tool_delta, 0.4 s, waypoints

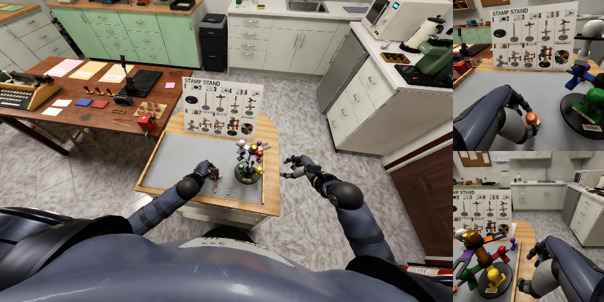R 228 531 263, -54 80 26, 42 -1 91, 26, tips 15 19 124, 15 76 126, 6 44 74, -10 40 66, -21 40 59. L -49 644 294, 49 86 13, 28 -2 -96, 12, tips 15 -26 124, 15 -62 126, 7 -44 72, -10 -41 64, -21 -39 58. Base. Head 8 57. Camera 715, 0 84 54, 100 0 0

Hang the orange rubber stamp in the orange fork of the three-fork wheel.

R500500500t500499500m500500500l499500499 L516497479499500502488t500490498i501509498m500500496r500500497l501500497 B500500500
